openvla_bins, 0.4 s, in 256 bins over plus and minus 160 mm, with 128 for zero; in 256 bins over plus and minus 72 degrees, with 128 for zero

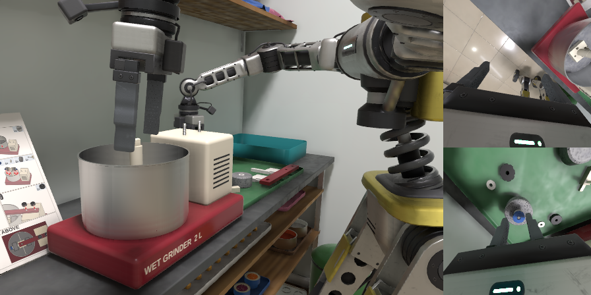R -112 8 1160, -3 98 20, 65 17 -74, 36. L -101 -19 427, -12 97 20, 4 -19 98, 110. Base. Camera 348, 3 -98 -20

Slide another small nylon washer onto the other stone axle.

135 134 157 129 82 119 96 128 128 128 128 128 128 255 128 128 128
